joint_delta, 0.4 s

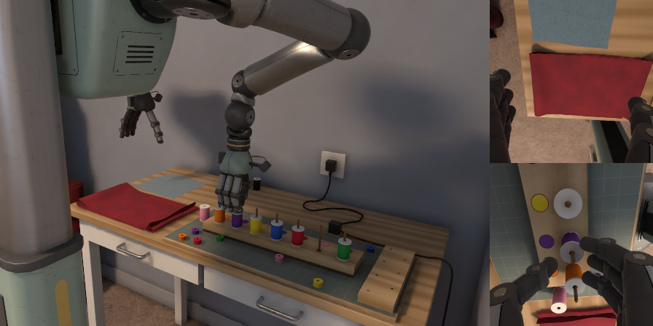R joints 81 25 -114 108 -66 -15 -10, 398 -106 104, -4 -1 -100, -100 -2 4, 32, tips 0 -24 144, 23 18 146, 0 26 147, -23 19 146. L joints 102 55 -120 108 -68 0 -128, 480 319 213, 0 0 -100, 0 -100 0, 126, tips 0 76 145, 23 -74 147, 0 -74 147, -23 -74 147. Torso joints 825. Base. Camera -423 -632 501, 82 50 -28, 53 -85 3

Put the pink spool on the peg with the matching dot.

R522382534435463544562507t500495500i500509501m500502499r500509501 L501500500500499501500500 T499 B500500500
